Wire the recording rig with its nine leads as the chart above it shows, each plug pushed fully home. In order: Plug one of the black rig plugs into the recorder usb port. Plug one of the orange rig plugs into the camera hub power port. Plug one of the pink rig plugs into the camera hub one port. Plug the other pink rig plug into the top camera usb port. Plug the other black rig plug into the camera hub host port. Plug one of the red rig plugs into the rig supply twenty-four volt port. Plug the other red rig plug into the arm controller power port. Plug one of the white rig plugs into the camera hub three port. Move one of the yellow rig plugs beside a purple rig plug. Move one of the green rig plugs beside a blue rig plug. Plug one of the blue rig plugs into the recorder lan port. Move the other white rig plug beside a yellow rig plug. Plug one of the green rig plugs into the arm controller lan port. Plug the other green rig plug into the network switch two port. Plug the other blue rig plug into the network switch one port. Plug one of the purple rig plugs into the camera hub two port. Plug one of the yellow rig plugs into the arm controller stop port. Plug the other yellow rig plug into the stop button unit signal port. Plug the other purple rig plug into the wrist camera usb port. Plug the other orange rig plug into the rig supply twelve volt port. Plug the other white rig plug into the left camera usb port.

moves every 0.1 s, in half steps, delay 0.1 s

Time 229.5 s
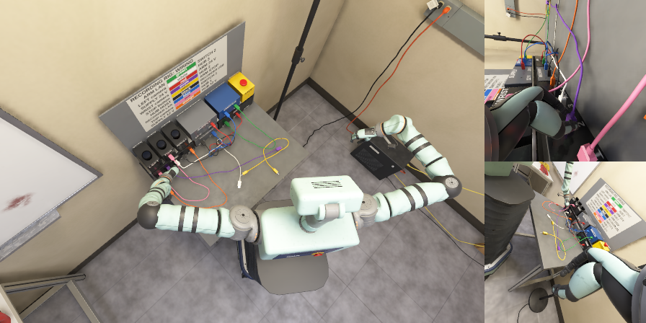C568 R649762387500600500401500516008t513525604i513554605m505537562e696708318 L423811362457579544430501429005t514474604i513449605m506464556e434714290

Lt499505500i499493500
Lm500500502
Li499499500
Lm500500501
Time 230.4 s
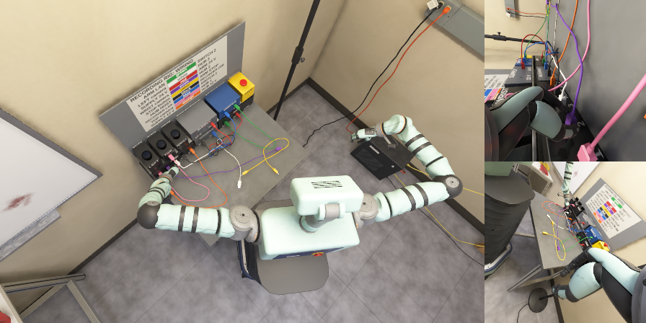C568 R649762387500600500401500516009t513524604i513555605m505537563e696706318 L423811363457579544430501429012t513478604i513443605m505464562e434714290

Re496490502
hold
Re494488502
R492512502508496500500 L504490494
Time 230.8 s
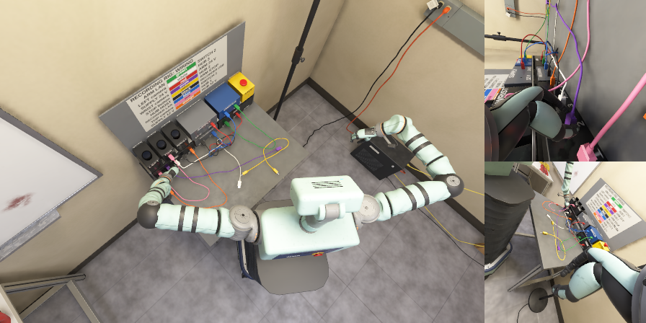C568 R649762387500600500401500516009t513524604i513555605m505537563e695705318 L423811363457579544430501429012t513478604i513443605m505464562e434714290

R476534510524490498500 L508480488
R464558516536484496500 L514472478
R454572521546480495500 L520470466500502500500
R448580523552480497500 L527474454498504498500
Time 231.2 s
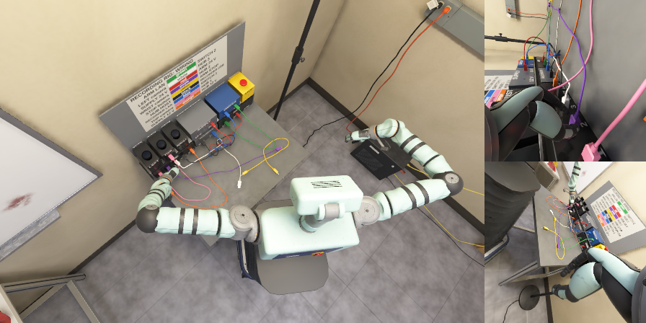C568 R644770390501599515400499508009t513524604i513555605m505537563e694704320 L424808360456578544430501429012t513478604i513443605m505464562e435712285

R448582523552482499500 L535482442496504496500
R446572515544492499500 L541482440494506496500
R440556501532510500500 L545476445492508494500
R440532493522520504500e451458569 L543472456492510492500
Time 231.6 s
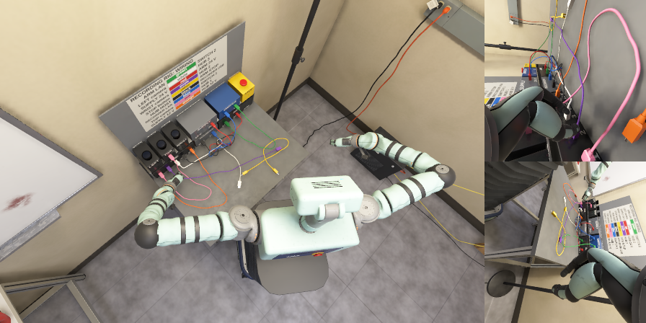C568 R632787396499587549400501497009t513524604i513555605m505537563e692708329 L432803349459580543428500431012t513478604i513443605m505464562e437707273

R452508487512524504500e455458555 L538474474492510492500
R468504486504528498500e462472542 L532474486490508492500
R472506484500528496500e464484540 L532470490490506492500
R470504484500530498500e466496540 L534468490492506490500
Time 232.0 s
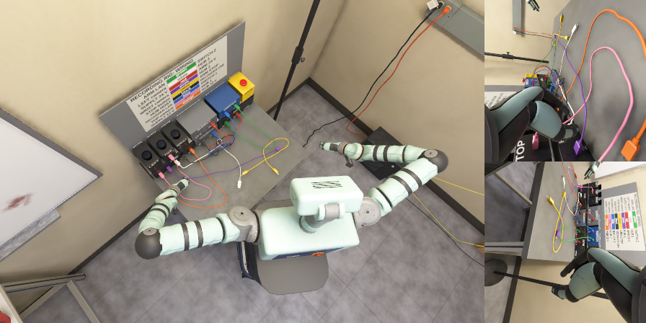C568 R622792394508582557401499514009t513524604i513555605m505537563e683700341 L440797342466585540423499436012t513478604i513443605m505464562e440701267

R454504483502542502500e459512554 L544454495488510488500
R436506475502556502500e441536577 L556438501482516486500
R428510471500562500500e425556589 L556434521476518484500
R424508469498564500500e395562591 L547434547476518482500
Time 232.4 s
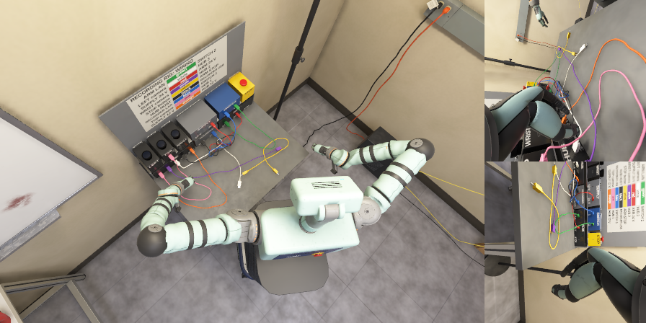C568 R612793390526582551411500545009t513524604i513555605m505537563e673703353 L450788341476591534419500442012t513478604i513443605m505464562e445690270

R424508469500564500500e367554588 L539436566476518482500e521468572
R422506471502564500500e351542572 L531434576476516484500
R422508471502564500500e341534550 L529436582476516486500
R422506471502564500500e336512526 L529434582476516486500e503510574
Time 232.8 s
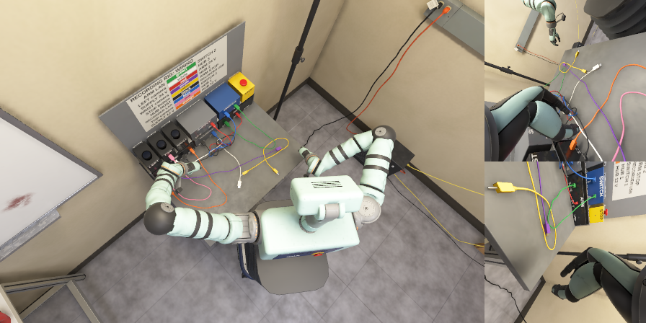C568 R597796384547582533442501581009t513524604i513555605m505537563e646714371 L459775354490598517412499453012t513478604i513443605m505464562e451682285

R424506469502566500500e334490504 L527442568480514488500e497522562
R426506469502566502500e348486486 L521454552486510490500e499522550
R428506471500566502500 L514468532494506494500e500514532
R430506471500564500500 Le500506514
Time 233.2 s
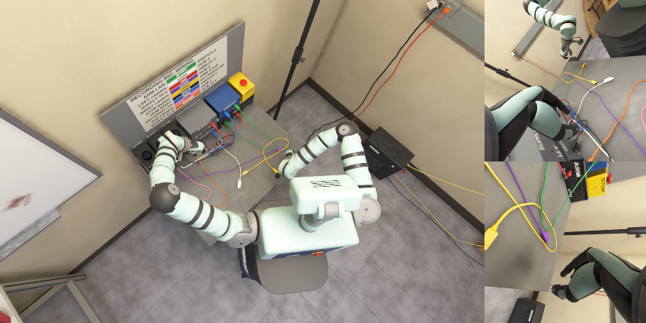C568 R580798377557582508487500599009t513524604i513555605m505537563e611714373 L464763369499600501407499463012t513478604i513443605m505464562e452684299

R432508471500564500500
R438510473500564502500
R452518481500562502500 L502496498500500500500
R470528488500562502500e460540480
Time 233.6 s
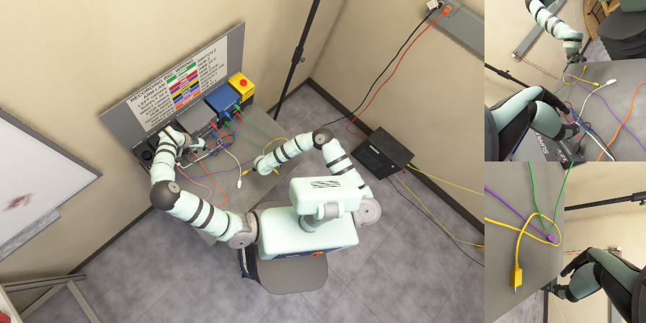C568 R565801370554582480536499593009t513524604i513555605m505537563e589715365 L465762370500600500407500464012t513478604i513443605m505464562e452684300

R488530496500554502500e482546492
R498528500500542502500e500548502
R504518500500524502500e508536506
hold
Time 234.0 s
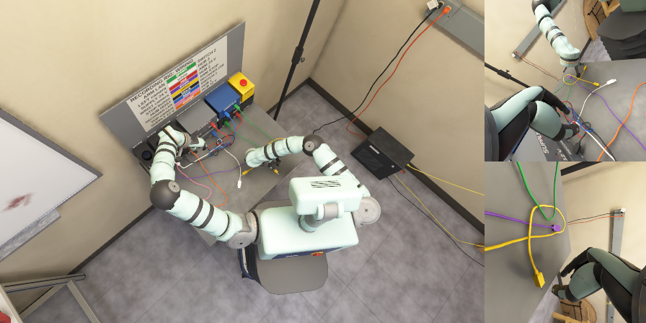C568 R560808368540582459572500570009t513524604i513555605m505537563e584726363 L465762371500600500407500464012t513478604i513443605m505464562e452684301

hold
R502496496500500500500
hold
hold
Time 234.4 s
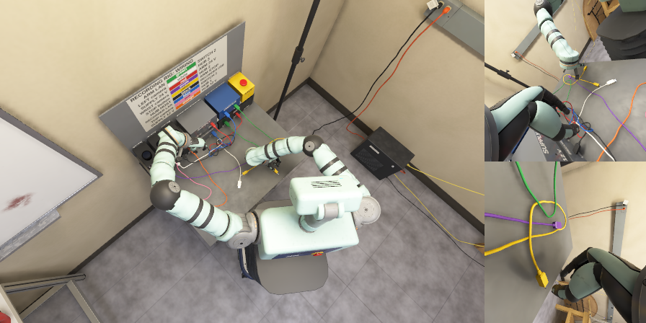C568 R560808368540582458573500569009t513524604i513555605m505537563e584726363 L465762370500600500407500464012t513478604i513443605m505464562e452684301

R502498500 L504496498
hold
hold
L506494496
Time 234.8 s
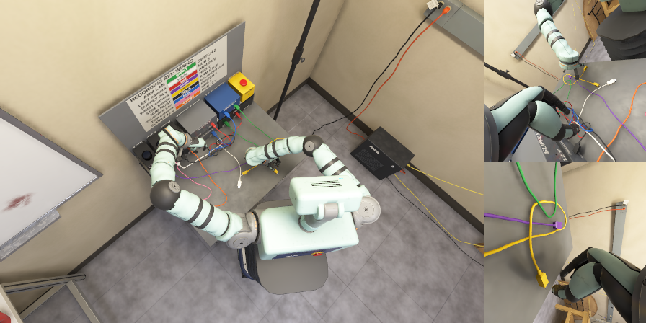C568 R560808368540582458573500569009t513524604i513555605m505537563e584726363 L465762370500600500407500464012t513478604i513443605m505464562e452684301

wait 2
L504496498
hold
R502500498
R502514498e500524500
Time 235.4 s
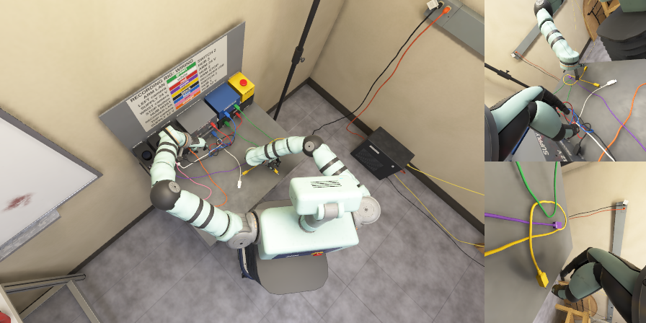C568 R560808368540582458573500569009t513524604i513555605m505537563e584726363 L466762370500600500407500464012t513478604i513443605m505464562e452684301

R502528496500498500500e506544502
R502532496e506546500
R502530498e502540496
R502524498e500532496
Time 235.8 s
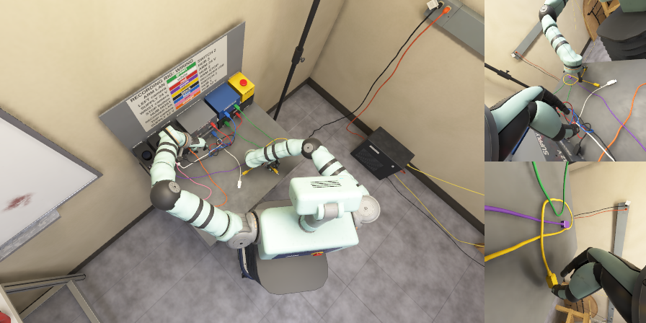C568 R560815368540581458572500569009t513524604i513555605m505537563e585733363 L466762370500600500407500464012t513478604i513443605m505464562e452684301

R502518496
R502508498
hold
hold
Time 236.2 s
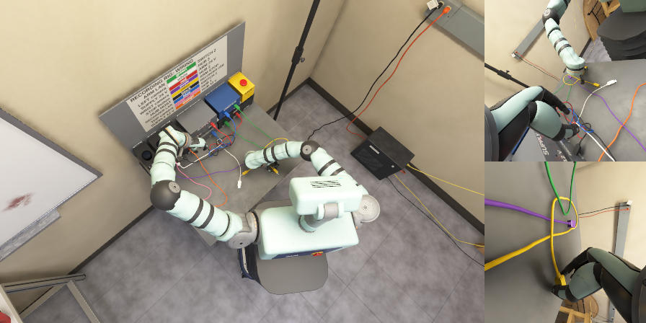C568 R560818368540582458572500569010t513524604i513555605m505537563e585738362 L466762370500600500407500464012t513478604i513443605m505464562e452684300

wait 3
R504498498
hold
hold
Rt500502500i500498500
Rt500505500i500496500
hold
Rt501504500i501496500
Rt501504500i501495500
